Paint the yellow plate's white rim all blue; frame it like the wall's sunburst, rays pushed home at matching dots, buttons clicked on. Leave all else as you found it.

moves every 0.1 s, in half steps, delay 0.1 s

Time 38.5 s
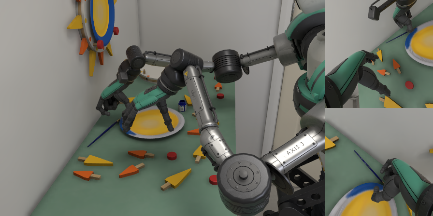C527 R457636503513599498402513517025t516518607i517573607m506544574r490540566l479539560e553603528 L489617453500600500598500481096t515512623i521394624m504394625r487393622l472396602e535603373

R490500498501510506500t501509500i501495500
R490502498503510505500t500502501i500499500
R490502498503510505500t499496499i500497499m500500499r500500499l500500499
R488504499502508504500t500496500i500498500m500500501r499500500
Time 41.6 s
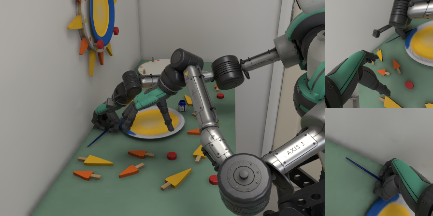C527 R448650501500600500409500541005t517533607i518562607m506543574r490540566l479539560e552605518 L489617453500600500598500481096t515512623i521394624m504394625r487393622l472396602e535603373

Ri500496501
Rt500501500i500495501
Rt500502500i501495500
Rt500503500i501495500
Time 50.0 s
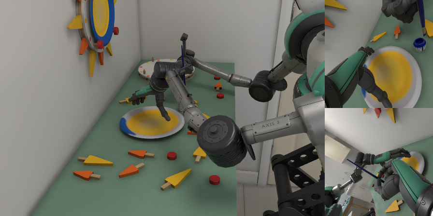C527 R517610531538495408408505461000t518538606i519554608m507545562r490543556l478542551e593631548 L489639512500600500556500417096t515536606i521370607m504369608r487369605l469375583e532605413

L499512498500538500500
Rt503522486i506476476 L500512500500538500500
L499514498501540502500
L499514498503540501500
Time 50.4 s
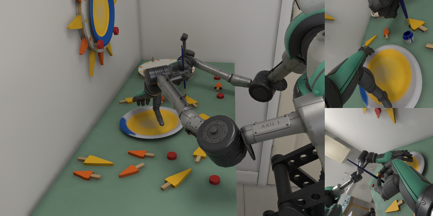C527 R517610531538495408408505461000t518538606i519554608m507545562r490543556l478542551e593631548 L489641511500600499532499405096t515536606i521370607m504369608r487369605l469375583e532605413

L499512498502538499500
L499512498500538500500
L499512498500538500500
L499514498500536500500
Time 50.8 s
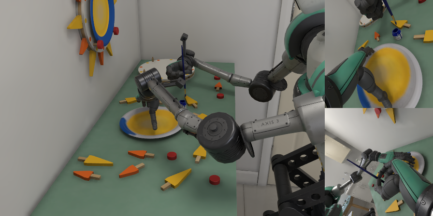C527 R517610531538495408408505461000t518538606i519554608m507545562r490543556l478542551e593631548 L489644511500600500506500400096t515536606i521370607m504369608r487369605l469375583e532604416

L499512498500528500500e500480522
L500512500500520500500e499480516
L499516498500510500500e497488508
L502524499500502500500e498500501
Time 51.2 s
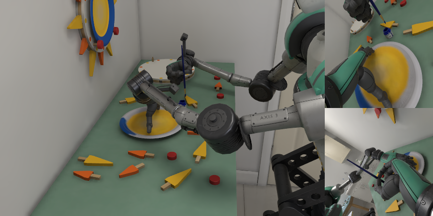C527 R517610532538495408408505461000t518538606i519554608m507545562r490543556l478542551e593631547 L488646511500600500485500401096t515536606i521370607m504369608r487369605l469375583e532601421

L500516500498484501500
L500506500498468501500
L499506498500460500500
L499506498500458500500t501500501
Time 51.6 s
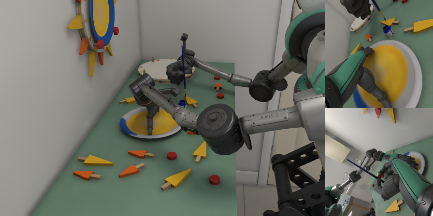C527 R517610531538495408408505461000t518538606i519554608m507545562r490543556l478542551e594631547 L489649511500600500493500400096t514537605i521370607m505369607r487369605l469375583e532601419

L500506500500456500500
L502506499499456498500t503499501
L503506501499456498500m499500501
L500506500500456500500t504499501
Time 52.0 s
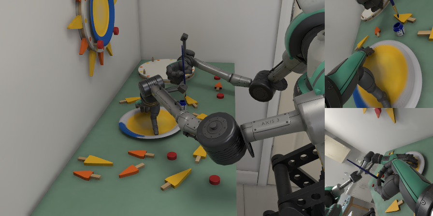C527 R517610531538495408408505461000t518538606i519554608m507545562r490543556l478542551e593631547 L489649511500600500521500402096t513537606i521370607m505369608r487369605l469375583e531604413

L500506500500456500500
L500506500500456500500m498501501
L500506500500456500500
Rt503522487i507476475 L500506500500456500500
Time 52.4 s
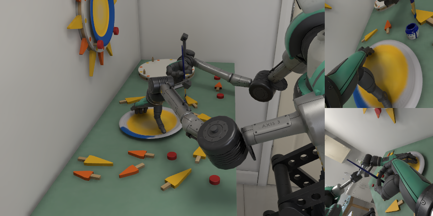C527 R517610531538495408408505461000t518538606i519554608m507545562r490543556l478542551e593631547 L489649511500600500548500412096t515537606i521370607m504369608r487369605l469375583e532605411

L500506500500456500500t503499501
L500506500500460500500m499501501
L503506501500472500500e502500508
hold
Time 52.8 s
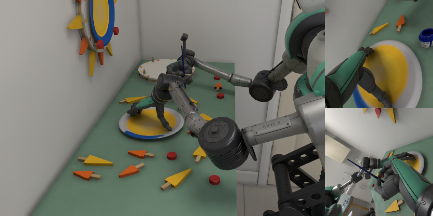C527 R517610531538495408408505461000t518538606i519554608m507545562r490543556l478542551e593631547 L488649512500600500571500429096t515537606i521370607m504370608r487369605l469375583e533606413

hold
L499506498
hold
L499500498m500501501
L499488498
L500482500500506500500
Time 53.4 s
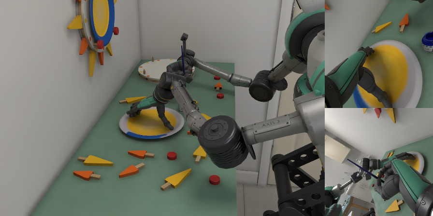C527 R517610531538495408408505461000t518538606i519554608m507545562r490543556l478542551e594631547 L489649512500600500574500433096t516537606i521370607m503370608r487369605l469375583e532605413

L500484500500522500500t500499501
L501492497500536500500t498500500m500499499
L498496496500542500500
L499498498502542499500t498501499
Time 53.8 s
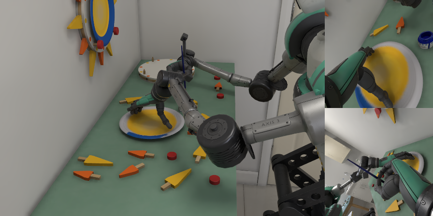C527 R517610532538495408408505461000t518538606i519554608m507545562r490543556l478542551e593631547 L489646512500600500565500424096t517535607i521370607m503370609r487369605l469375583e531604412

L499500498502540499500
L499500498500540500500
Rt502521488i507476474 L499498498500542500500
L499498498500542500500
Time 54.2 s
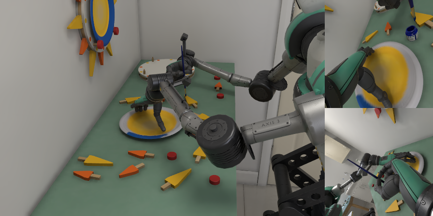C527 R517610532538495408408505461000t518538606i519554608m507545562r490543556l478542551e594631547 L488646511500600500540500409096t515536606i521370607m503370608r487369605l469375583e531603411

L499500498500540500500
L499500498500540500500
L501500497500542500500
L501500497500542500500
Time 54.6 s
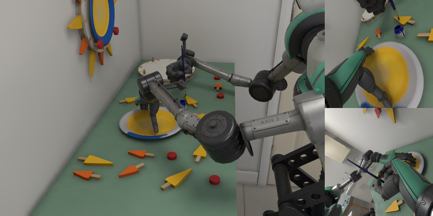C527 R517610531538495408408505461000t518538606i519554608m507545562r490543556l478542551e594631547 L488646511500600500513500401096t515536606i521370607m503369608r487369605l469375583e531602414

L501500497500542500500
L499506498500532500500
L500520500500518500500
L500524500500496500500
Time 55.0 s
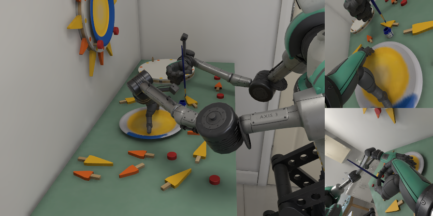C527 R517610532538495408408505461000t518538606i519554608m507545562r490543556l478542551e594631547 L488647510500600500485500401096t515536606i521370607m503369608r487369605l469375583e532600420

L502516499500476500500
L502506499500462500500e495514462
L500506500500458500500m500500501
L500506500500456500500t502500501
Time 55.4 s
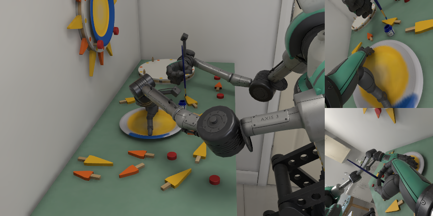C527 R517610531538495408408505461000t518538606i519554608m507545562r490543556l478542551e594631547 L488649511500600500496500400096t513536606i521370607m504369608r487369605l469375583e532602418

L503506501500456500500
L503506501500456500500t503500501
L500506500499456498500m499501500
L501506502499456498500t503500500m498501500
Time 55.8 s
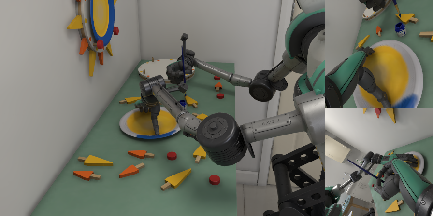C527 R517610531538495408408505461000t518538606i519554608m507545562r490543556l478542551e594631547 L488649511500600500525500403096t513537606i521370607m505369608r487369605l469375583e531604412

L501508502500456500500
L503506501500456500500
L502506499500456500500t503500500
L500506500500456500500m499500501
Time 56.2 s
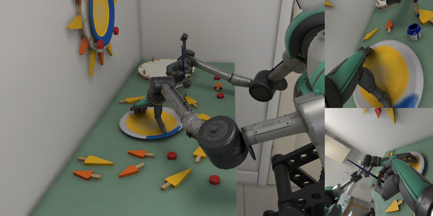C527 R517610531538495408408505461000t518538606i519554608m507545562r490543556l478542551e594631547 L489649512500600500552500414096t514537606i521370607m504370608r487369605l469375583e532605411

L500506500500458500500e501502511
L501506502500466500500t502499500
Rt502521489i507476473 L500506500500480500500
Lm499500501
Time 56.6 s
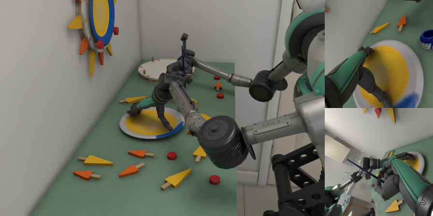C527 R517610531538495408408505461000t518538606i519554608m507545562r490543556l478542551e594631547 L489649512500600501572501431096t516537606i521370607m504370608r487369605l469375583e532605413

hold
Lm498501501
L502504499
L502494499
L499484498499500498500
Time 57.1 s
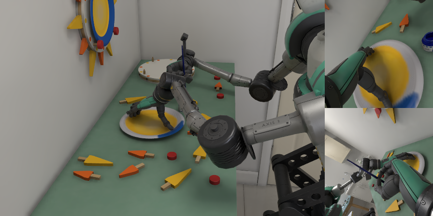C527 R517610531538495408408505461000t518538606i519554608m507545562r490543556l478542551e593631547 L489649512500600501574501433096t516536606i521370607m504369608r487369605l469375583e532605413

L499482498500514500500t500500501
L499488498500530500500t499501500m501500500
L501496497500540500500t498501500
L499498498500542500500
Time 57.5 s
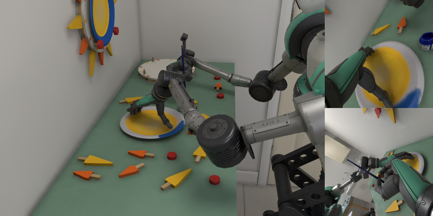C527 R517610532538495408408505461000t518538606i519554608m507545562r490543556l478542551e593631547 L489647512500600500567500426096t517536607i521370607m503370609r487369605l469375583e531604412

L499498498500540500500m501499499
L500498500500540500500
L499500498500542500500
L500500500502542499500
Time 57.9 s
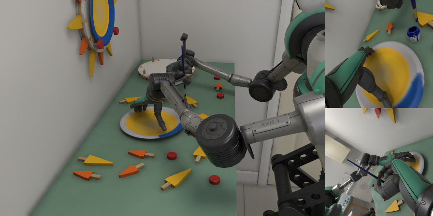C527 R517610532538495408408505461000t518538606i519554608m507545562r490543556l478542551e593631548 L489646511500600499544499410096t515536606i521370607m504370608r487369605l469375583e531603411

L499500498502540499500
L502500499500540500500
L502500499500542500500
L501498497500542500500
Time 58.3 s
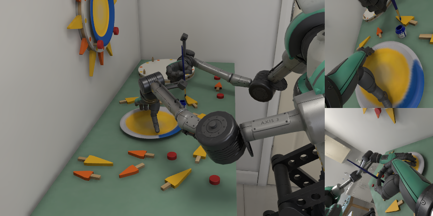C527 R517610531538495408408505461000t518538606i519554608m507545562r490543556l478542551e593631547 L488646511500600500516500401096t515536606i521370607m504369608r487369605l469375583e531602414

L499500498500542500500
L499502498501538502500
L500514500501526502500
L502522499500508500500
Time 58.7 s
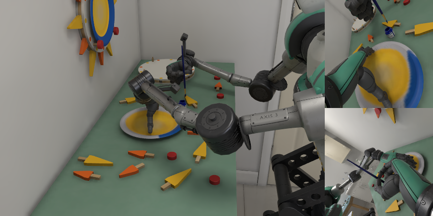C527 R517610531538495408408505461000t518538606i519554608m507545562r490543556l478542551e593631547 L488647511500600500488500401096t515536606i521370607m504369608r487369605l469375583e531600420

L502520499499486498500
L500508500500468500500e496510469
L500508500500458500500
L500506500500456500500m499501501
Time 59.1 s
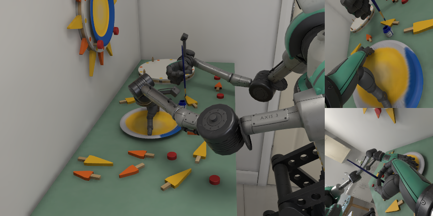C527 R517610531538495408408505461000t518538606i519554608m507545562r490543556l478542551e593631547 L489649511500600500493500400096t514537606i521370607m505369607r487369605l469375583e532601419

L502506499500456500500t502499500
L502506499500456500500
L502506499499458498500t503499501
L500506500499458498500m498501502
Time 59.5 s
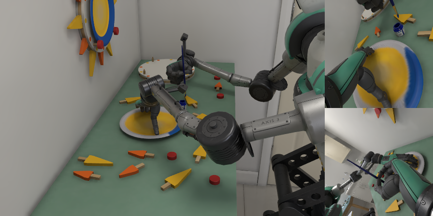C527 R517610531538495408408505461000t518538606i519554608m507545562r490543556l478542551e594631547 L489649511500600500522500402096t514537605i521370607m505369607r487369605l469375583e531603413

L500506500500456500500
L500506500500456500500
L499508498499456498500t502499501m498502501
L500508500499456498500
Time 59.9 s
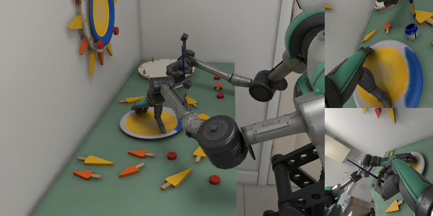C527 R517610531538495408408505461000t518538606i519554608m507545562r490543556l478542551e594631547 L489649512500600501548501412096t515536606i521370607m504369608r487369605l469375583e531604411

L500508500497456499500
L500508500498458501500t503499501e502500513
L502508499498472501500
hold
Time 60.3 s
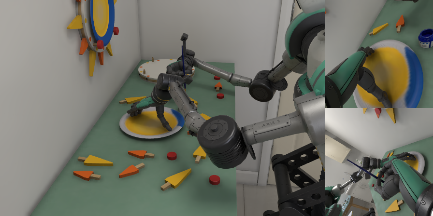C527 R517610531538495408408505461000t518538606i519554608m507545562r490543556l478542551e594631547 L489649512500600500571500429096t515536606i521370607m504370608r487369605l469375583e532605413

hold
hold
L500496500
L499486498t502500500
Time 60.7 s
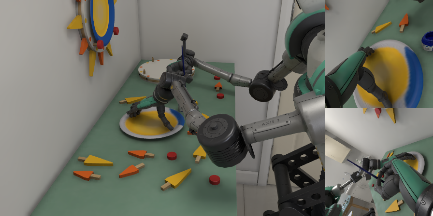C527 R517610531538495408408505461000t518538606i519554608m507545562r490543556l478542551e593631547 L489649512499600500574500433096t515536606i521370607m503370608r487369605l469375583e532604413

L500482500502510499500
L501486497502522499500t499500500m501499500
L501494497500530500500t498500500m501499499
L499498498500532500500
